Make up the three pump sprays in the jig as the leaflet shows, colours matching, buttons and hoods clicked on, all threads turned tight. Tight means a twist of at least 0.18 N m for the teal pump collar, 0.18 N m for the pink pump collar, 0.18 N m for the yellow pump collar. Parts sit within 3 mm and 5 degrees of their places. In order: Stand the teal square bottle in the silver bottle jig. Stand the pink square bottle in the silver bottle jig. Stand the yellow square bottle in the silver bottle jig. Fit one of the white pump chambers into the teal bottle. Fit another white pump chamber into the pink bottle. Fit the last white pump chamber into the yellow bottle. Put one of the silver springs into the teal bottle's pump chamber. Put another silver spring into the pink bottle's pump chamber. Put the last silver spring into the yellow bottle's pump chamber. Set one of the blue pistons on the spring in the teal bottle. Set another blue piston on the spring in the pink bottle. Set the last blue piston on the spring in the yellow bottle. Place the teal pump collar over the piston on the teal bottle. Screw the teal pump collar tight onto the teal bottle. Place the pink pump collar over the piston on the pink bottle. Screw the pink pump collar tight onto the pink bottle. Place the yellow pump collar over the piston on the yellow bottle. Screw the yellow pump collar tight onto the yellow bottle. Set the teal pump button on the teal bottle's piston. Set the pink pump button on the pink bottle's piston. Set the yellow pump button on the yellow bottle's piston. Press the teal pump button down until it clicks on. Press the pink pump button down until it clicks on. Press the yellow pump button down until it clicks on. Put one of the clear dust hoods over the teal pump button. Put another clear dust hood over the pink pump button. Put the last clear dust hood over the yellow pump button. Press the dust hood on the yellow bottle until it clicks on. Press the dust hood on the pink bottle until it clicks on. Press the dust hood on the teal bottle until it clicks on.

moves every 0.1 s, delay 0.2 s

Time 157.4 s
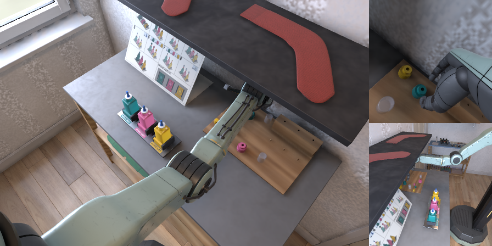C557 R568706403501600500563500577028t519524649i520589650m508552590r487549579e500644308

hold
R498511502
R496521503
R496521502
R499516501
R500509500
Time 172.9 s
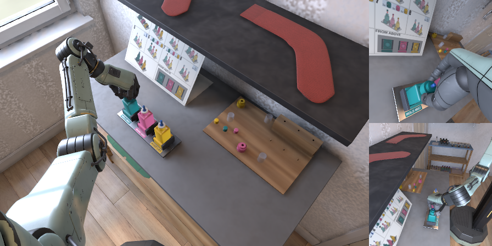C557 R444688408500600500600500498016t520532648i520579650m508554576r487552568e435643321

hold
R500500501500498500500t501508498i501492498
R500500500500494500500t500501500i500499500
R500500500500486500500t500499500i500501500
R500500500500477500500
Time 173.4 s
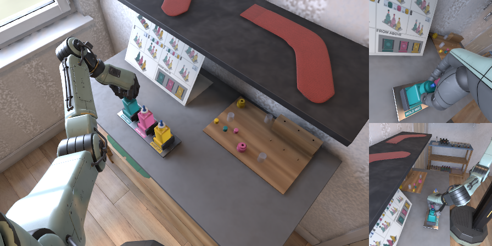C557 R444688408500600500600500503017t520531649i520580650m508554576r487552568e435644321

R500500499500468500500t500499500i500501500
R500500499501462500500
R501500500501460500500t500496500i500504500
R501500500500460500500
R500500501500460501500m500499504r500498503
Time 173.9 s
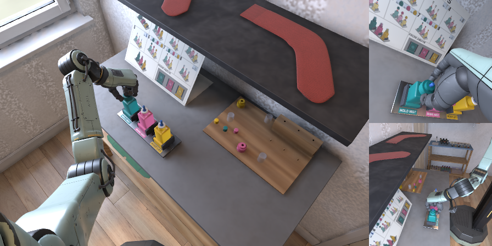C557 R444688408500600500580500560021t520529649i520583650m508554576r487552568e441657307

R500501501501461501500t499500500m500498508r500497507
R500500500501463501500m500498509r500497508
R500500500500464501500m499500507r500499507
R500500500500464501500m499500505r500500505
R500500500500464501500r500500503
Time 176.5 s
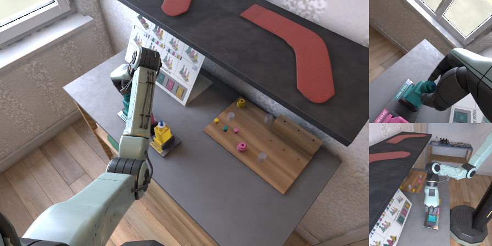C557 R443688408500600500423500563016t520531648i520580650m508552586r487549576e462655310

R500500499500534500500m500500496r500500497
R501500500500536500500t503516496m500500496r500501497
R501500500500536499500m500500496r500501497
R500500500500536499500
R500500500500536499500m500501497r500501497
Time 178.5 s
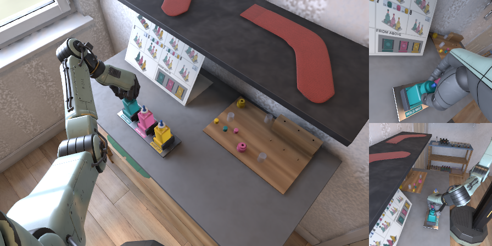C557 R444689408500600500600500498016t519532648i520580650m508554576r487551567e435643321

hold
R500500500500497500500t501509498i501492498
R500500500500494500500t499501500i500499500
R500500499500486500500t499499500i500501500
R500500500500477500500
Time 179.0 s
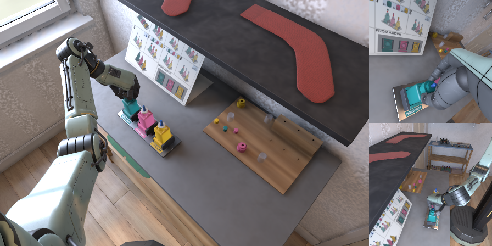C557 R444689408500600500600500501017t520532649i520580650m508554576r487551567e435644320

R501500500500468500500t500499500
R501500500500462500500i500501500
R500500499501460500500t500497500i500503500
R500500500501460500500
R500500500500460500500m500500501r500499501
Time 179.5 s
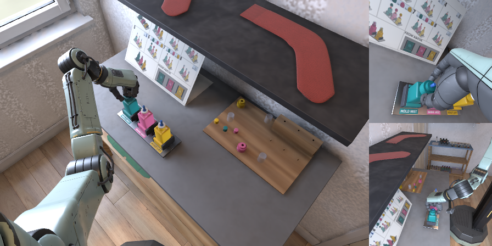C557 R444689408500600499588500547019t520530649i520582650m508554576r487551567e439654310

R501500500500461501500m500499506r500498506
R500500500501463501500i499501500m500498509r500497508
R500500501501464501500m500498509r500498508
R500501500500464501500m500500507r500500506
R500500500500464501500m500500503
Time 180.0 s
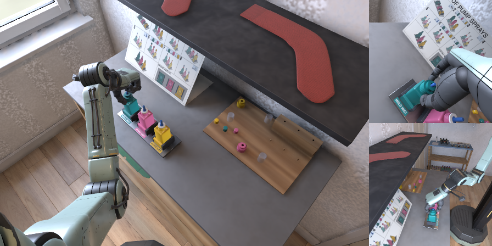C557 R443689408501600500527500596022t520527649i520585650m508552583r487548574e450664298

R500500500500464501500m500500503r500500502
R500500501500464501500m500500502
R500500501499464501500
R500501500499464501500
R500500500499465501500
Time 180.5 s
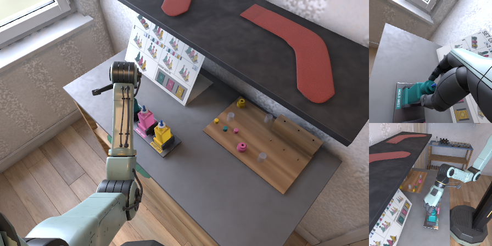C557 R443689408501600500459500591023t520527649i519586650m508552589r487548579e458661303

R500499500499473501500
R500499500500487501500
hold
hold
hold
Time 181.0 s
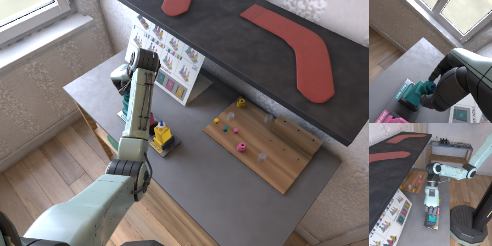C557 R443689408500600501423500564023t520527649i519586650m508552589r487548579e462656310

R500500500499498500500t500504500i500497500
R500500501499496500500t500506500i501495500
R500500501500496500500t500506500
Rt500505500i501495500
R500499499500500500500t500503499i500498499
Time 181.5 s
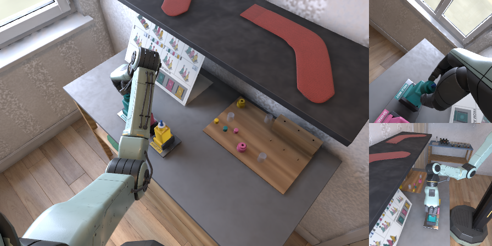C557 R443689408500600500421500562018t520530649i520583650m508552589r487548579e462655311

R500500500500502500500t500508498i501492498m500501498r500500498
R500500500500503500500t501513496i502487497m500500496r500500496
R500500500500506500500t501515496i502485497
R500499500500516500500t501515496m500500496r500500496
R500500499500527500500m500500496r500500497
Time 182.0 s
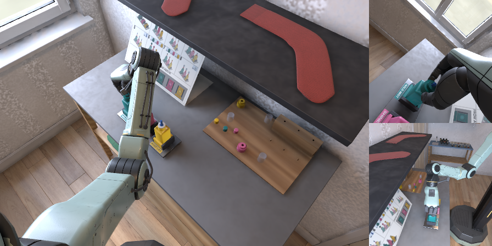C557 R443689408500600500422500562014t520533649i521581650m508553587r487548577e462655311

R500500499500534500500i502485496m500500496r500500497
R500500499500536500500m500500496r500501497
R501500500500536499500
R501500500500536499500t503515496m500500496r500501497
R500500500500536499500
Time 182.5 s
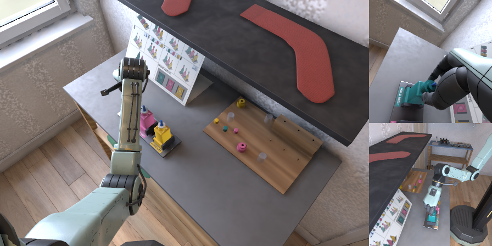C557 R443689408499600499468500595014t519534648i521581650m508552580r487549571e456662300

R500501499500536499500m500501498r500501498
R500500499500536499500
R500500500500536499500m500501499r500502499
R500500500500537499500
R500500500499539499500
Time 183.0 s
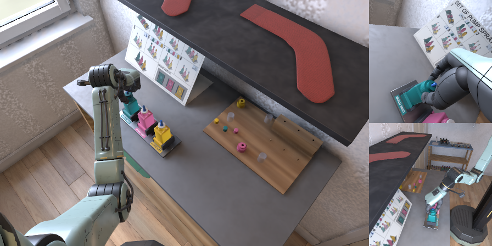C557 R444689408499600500535500594014t519534649i521581650m508553577r487550568e448663299

R500500499499540499500
R500500499499540499500
R500500500499541500500
R499500500499540500500
R500500499499536499500
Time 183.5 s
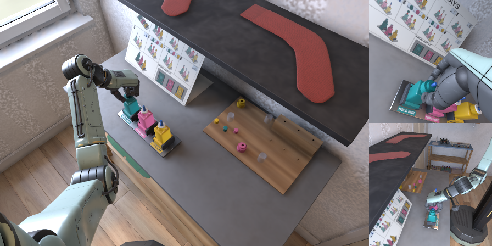C557 R444689408499600501586500552015t519534649i521581650m508554576r487552568e440656308

R500500499499527499500
R500499499499513500500
hold
R500499500500500500500
Rt503515496i501486496
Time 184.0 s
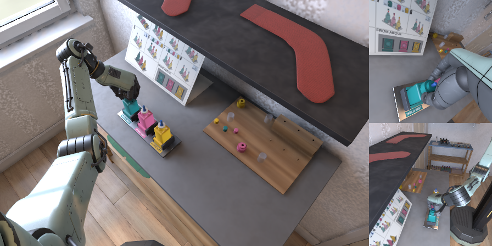C557 R444689408500600500600500499015t519533649i521580650m508554576r487552568e435643321

R500500500
hold
Rt502508498i501492498
R500499500500497500500t500501500i500499500
R500500500500491500500t499500500i500501500
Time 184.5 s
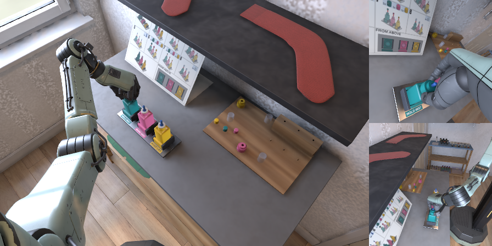C557 R444689408500600500600500499015t520533649i520581650m508554576r487552568e435643321

R500500500500482500500t499500500
R500500499500473500500t500499500i500501500
R501500499500466500500
R501500500500461500500t500496500i500503500
R500500500500460501500
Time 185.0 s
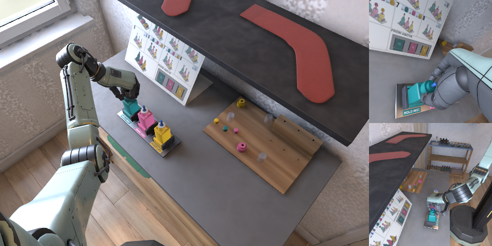C557 R443689408500600500595500532018t520531649i520583650m508554576r487552568e438653312

R500500500501461501500t500497500i500502500m500499502r500499502
R500500500501462500500m500499507r500498506
R501500500500463500500r500497508
R501500500500463501500t500499500m500500507r500498508
R500500501501464501500m500500507r500499505
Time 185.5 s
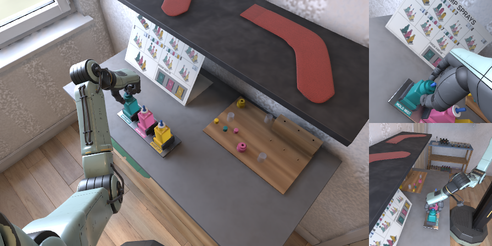C557 R443689408501600500548500588023t520527649i520586650m508552581r487550572e447663300

R500501501500464501500m500500503r500500503
R500500500500464501500m500500503
R500500500500465501500
R500500501500464501500
R500500501499463501500m499500501
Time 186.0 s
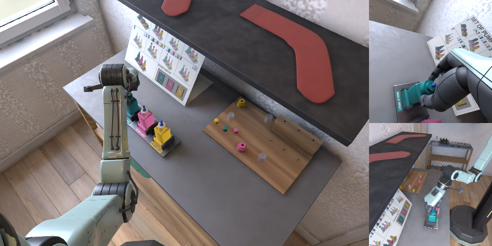C557 R443689408501600500481500598023t520527649i520586650m508552588r487548579e455663300

R500500500499465501500
R500500500499467502500
R500499500499477501500
R500499500499490501500
hold
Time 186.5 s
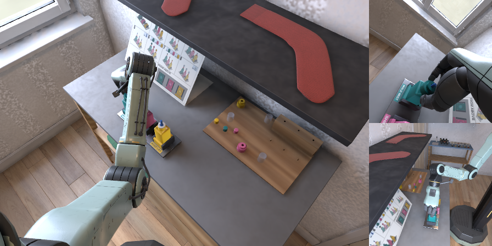C557 R443689408500600501426500567023t520527649i520586650m508552589r487549579e461656310

R500500499
Rt500501500
R500500500500499500500t500505500i500496500
R500500500500497500500t500506500
R500500500500496500500t500505500i500495500
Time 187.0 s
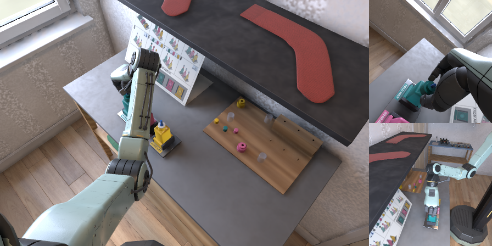C557 R443689408500600500423500564023t520527649i520586650m508552589r487549579e462655311

Rt500505500i500495500
Rt500502499i500498499
R500500500500501500500t500507498i501493498m500500499r500500499
R500500500500503500500t501513497i502488497m501500496r500500496
R500500500500504500500t501515496i502485497
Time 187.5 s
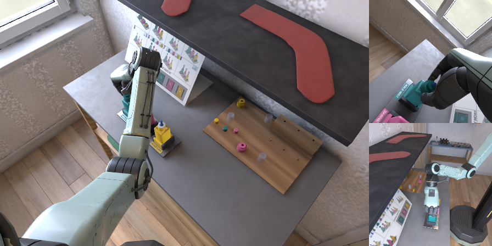C557 R443689408500600500421500561016t520532649i520582650m508552589r487549579e462655311

R500500500500513500500t501515496m500500496r500500496
R500500499500525500500m500500496r500500497
R500500499500532500500i502485496m500500496r500500497
R500500499500535500500m500500496r500501497
R500500500500536499500
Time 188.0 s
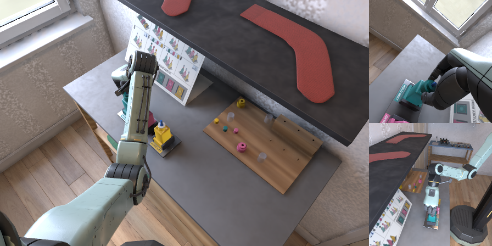C557 R443689408500600500435500576014t520534648i521581650m508552584r487549574e460658307

R500500500500536499500m500500496r500501497
R500500500500536499500
R500500499500536499500m500501497r500501497
R500500499500536499500
R500500500500536499500
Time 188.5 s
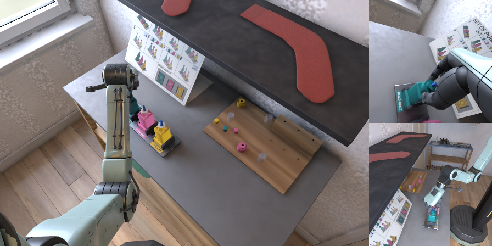C557 R443689408499600500505500600014t520533648i521581650m508552577r487550569e451664298

R500500500500537499500
R500500500500538499500
R500500500499539499500
R500500500499540500500
R500500499499541500500
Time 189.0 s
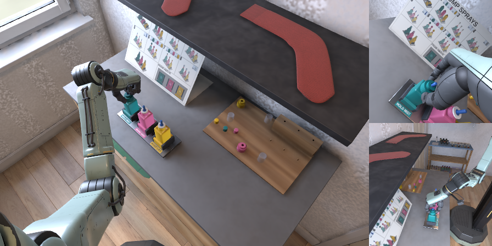C557 R444689408499600501568500573015t520533648i521581650m508553576r487551567e443659304

R500500499499540499500
R500500499499537499500
R500500499499531500500
R500500499499518500500
hold
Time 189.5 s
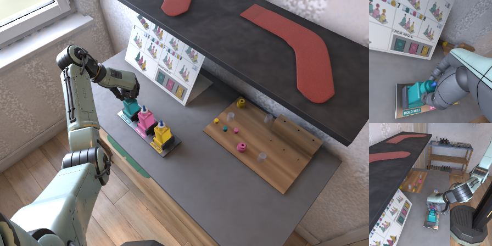C557 R444690408500600501600500509015t520533648i521581650m508553576r487551567e436645320

hold
hold
hold
R500500501500498500500t501508498i501492498r500501500
R500500500500494500500t500501500i500499500r500501500
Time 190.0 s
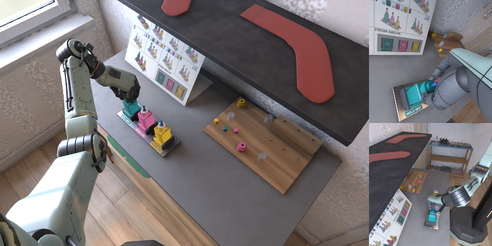C557 R444690408500600500600500498015t520533648i521581650m508553576r487551567e435643321

R500500500500486500500t500499500i500501500r500499500
R500500500500477500500r500499500
R500500500500468500500t500499500i500501500
R501500500500462500500
R501500500500460500500t500497500i500503500
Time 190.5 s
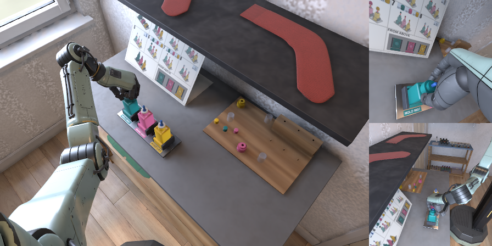C557 R443690408500600500598500520018t520531649i520582650m508553576r487550567e437649316

R501500500500459500500t499497500i500503500
R500500500501461501500t500497500i500502500m500499503r500499502
R500500500501462501500t500498500m500500507r500499506
R500500500500464501500i499500500m500500507r500499506
R500499500500467501500m500500507r500499507
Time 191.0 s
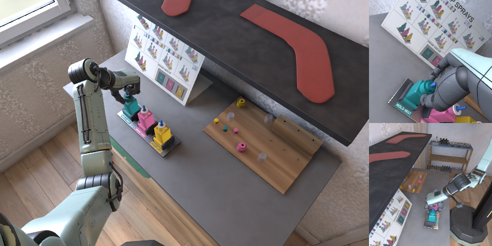C557 R443690408500600500553500585022t520528649i520586650m508553578r487550569e447662300

R500500501501479501500m500500506r500499506
R500500501501492501500m500500503r500500505
R500500500m500500503
Rr500500501
Rt500501500i500499500
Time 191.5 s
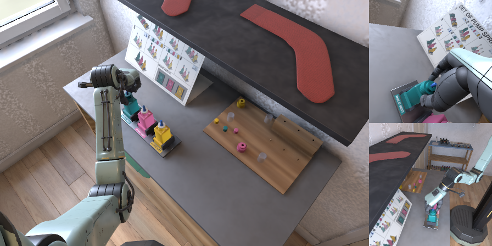C557 R444689408500600500515500599023t520527649i520586650m508552587r487548578e451664298

Rt500505500i501495500
hold
Rt500505500i501495500
Rt500499500i500498500
Rt501509498i501490498m500500499r500500499
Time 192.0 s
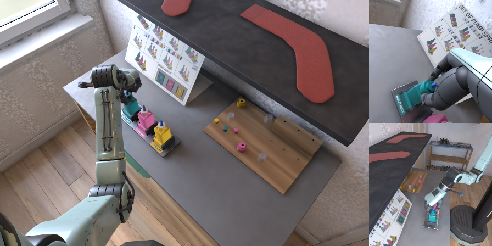C557 R443689408500600500516500599017t520531649i520582650m508552589r487548579e451664298

Rt502522494i503479494m500500497r500500497
Rt503533489i505469489m500500496r500500496
Rm500500496
R500500500500509500500t503532489i505468488m500500496r500500497
R500500500500520500500m500500496r500500497
R500500500500524500500m500500496r500500497
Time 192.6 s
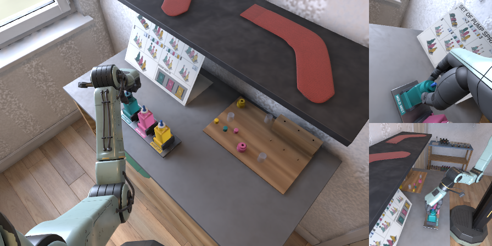C557 R444689408500600500518500598014t519533648i521580650m508552584r487548575e450664298

R500500500500523500500m500500496r500501497
R500500500500522499500m500500496r500501497
R500500500499521499500
R500500500499520500500t506532488i505469488m500501498r500501497
R500500500500519500500
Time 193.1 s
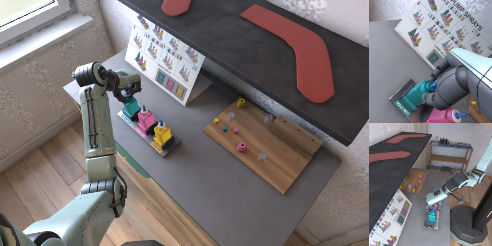C557 R444689408500600501554500584014t518533648i520579650m509553578r487549571e446662300

R500500499500519499500
R500499499500520499500t508532489m500501499r499502499
R500499499499520500500
R500500500499519500500
R501499499500520500500t512532489i505470489
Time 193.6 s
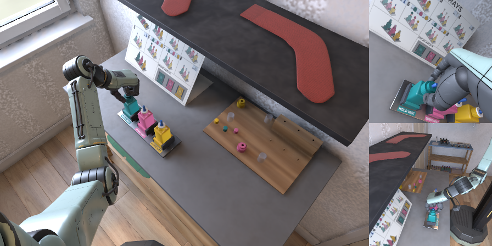C557 R443690408500600501583500555014t514533648i520579650m509554576r486552567e440656308

R501499498500520500500
R501499498499513500500t516532489i505471489
R500499499499506500500
hold
Rt518533489
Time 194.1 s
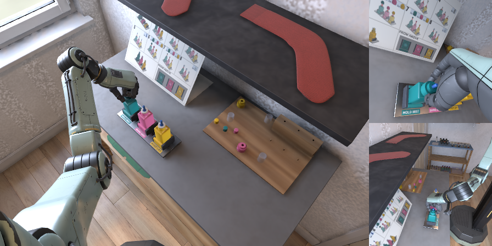C557 R444690408500600500596500529014t511533648i520578649m509554576r486552567e437651314

Rt516528492i504475492
R500500498t507512498i501489498
Rt499500500i499500500
R500500499t500500499i499501500
Rt501500500
R500499500t501500500i500500499
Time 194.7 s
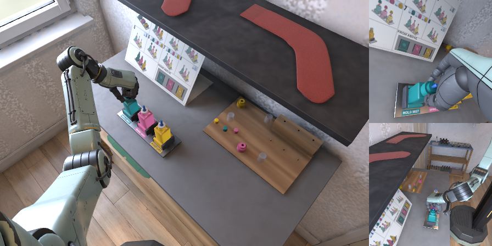C557 R444689408500600500596500528016t510532648i521579650m509554576r486552567e437651314

R500497500t501498500i500501499
R501488498t503494500i499506500m500499503r500499502
R502478495t507491500i499511500m500498508r501497507
R508478492500497500500t507494501i500507501m500498509r501497508
R516484489500493500500t505498501i500502500m499499508r500498508
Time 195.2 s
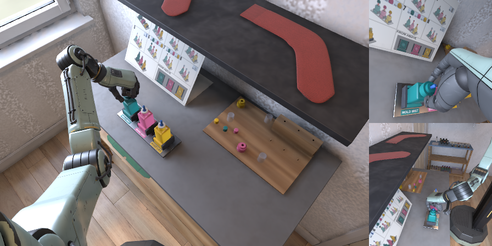C557 R444686407500600500596500528023t512527648i520584650m509553578r486551569e437650314

R527491490500488500500m499500506r500499505
R536497495500484500500r500500503
R541501498499483500500t501501500r500500502
R544504498500483500500
R545507496500482500500m500501501
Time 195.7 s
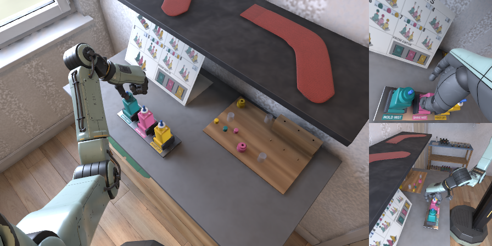C557 R455680404500600500590500544029t518523649i520589650m508552588r487548578e444656308

R545508492500482500500
R543509488501482500500
R542510485501482500500
R541511484500482500500
R540512483500482500500
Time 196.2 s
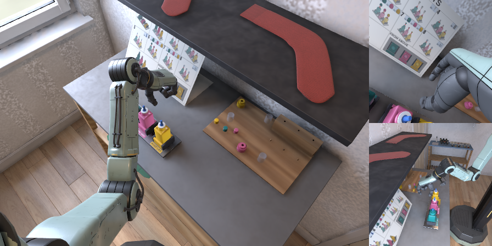C557 R481684399500600500567501574028t519523649i520589650m508553589r487548579e460665296

R540512482501483500500
R541511482501483500500
R540511481500482499500
R540511481500482499500
R540512482500482500500
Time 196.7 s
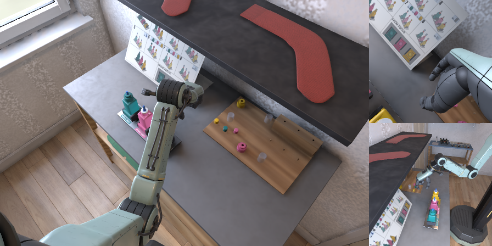C557 R504690390500600500538500592028t519523649i520589650m508553589r487548579e471668286

R541512482500482500500
R541512482500482500500
R540512482500482500500
R540511482500482500500
R540511482500482500500
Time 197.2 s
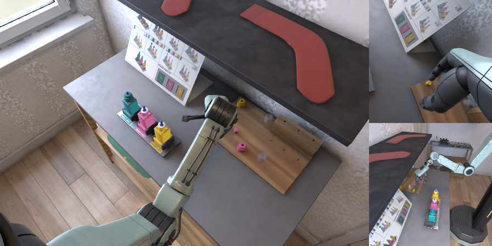C557 R524696381500600500507500600028t519523649i520589650m508553589r487548579e480667283

R539511482500482499500
R538512482499483499500
R534511484499488500500
R530510487
R519507492
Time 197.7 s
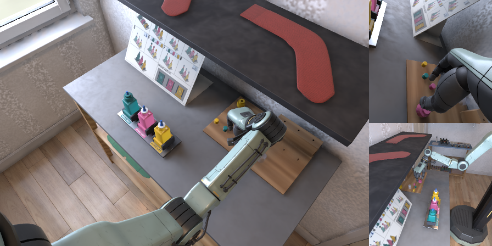C557 R547703370500600500471500596028t519523649i520589650m508553589r487548579e499659286

hold
R499500500500500499500
R499500500
R500501500
R498509499
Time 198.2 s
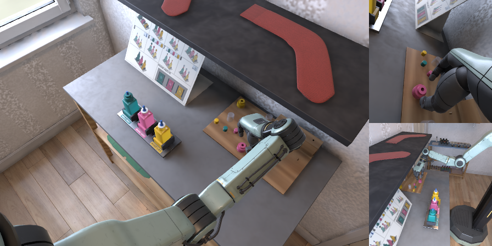C557 R554706367500600500469500595028t519523649i520589650m508553589r487548579e502657286

R496519499
R496522499
R497517500
R499510500
hold
